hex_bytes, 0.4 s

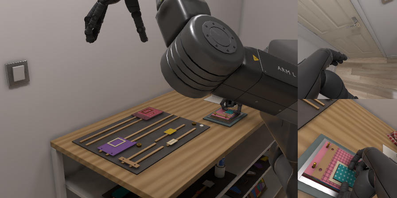R 417 619 1463, -7 99 -13, -75 3 66, 19, tips 17 23 107, 17 69 107, 6 45 64, -10 42 57, -22 41 52. L -69 115 715, 0 100 0, 100 0 -9, 96, tips 15 12 123, 21 -106 124, 4 -106 125, -13 -107 122, -28 -104 102. Base. Camera 646, 0 35 94, 100 0 0

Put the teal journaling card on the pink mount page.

800800800800800800CEF7F77CE8117F8830811800800800800800800800800800800800800800800800000800800800800800800800800800800800800800800800800800800
